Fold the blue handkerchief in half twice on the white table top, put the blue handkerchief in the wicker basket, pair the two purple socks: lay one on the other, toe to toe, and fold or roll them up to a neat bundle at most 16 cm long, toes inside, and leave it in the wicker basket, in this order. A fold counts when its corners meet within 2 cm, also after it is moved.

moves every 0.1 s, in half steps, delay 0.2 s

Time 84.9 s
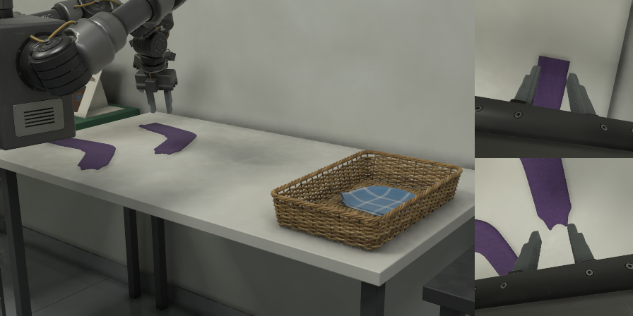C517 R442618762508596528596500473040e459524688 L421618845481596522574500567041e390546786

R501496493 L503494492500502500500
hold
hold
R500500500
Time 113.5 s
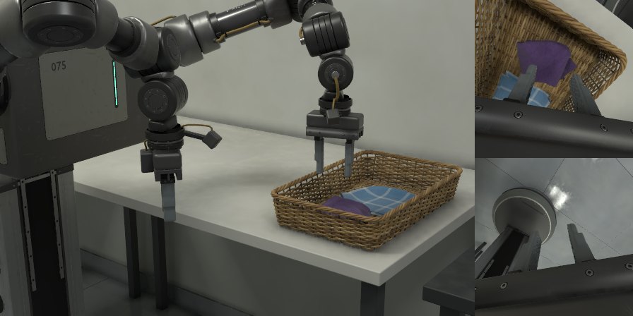C517 R465619549500600500515500401040e434521503 L548617604500600500409500541051e539528661

L503480483
hold
hold
hold
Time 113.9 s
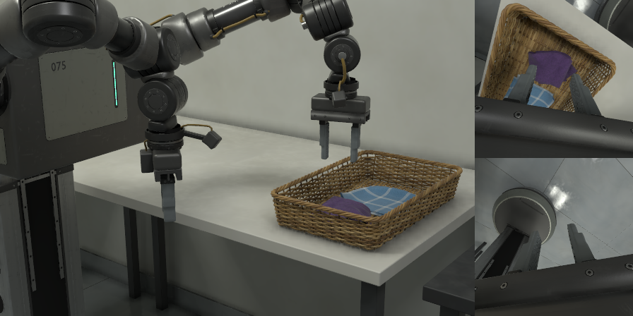C517 R465619549500600500515500401040e434521503 L549608596500600500409500541051e536523654

hold
hold
hold
hold
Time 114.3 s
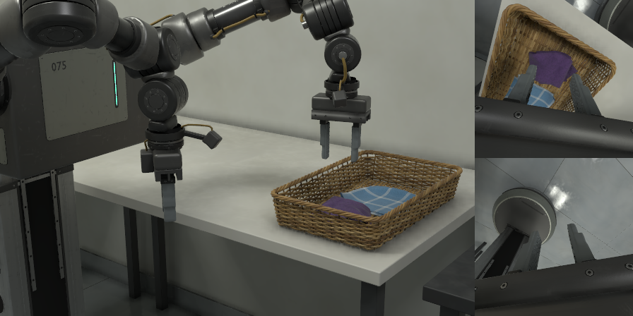C517 R465619549500600500515500401040e434521503 L549608596500600500409500541051e536523654

hold
hold
hold
hold
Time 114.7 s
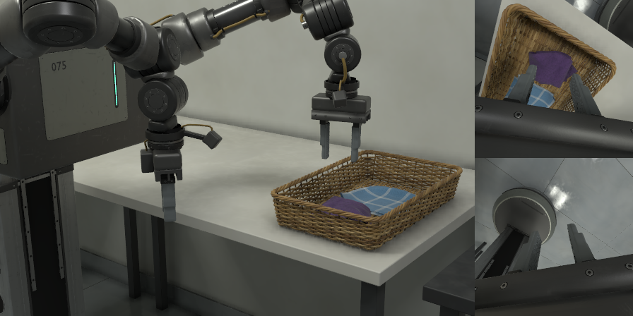C517 R465619549500600500515500401040e434521503 L549608596500600500409500541051e536523654

done
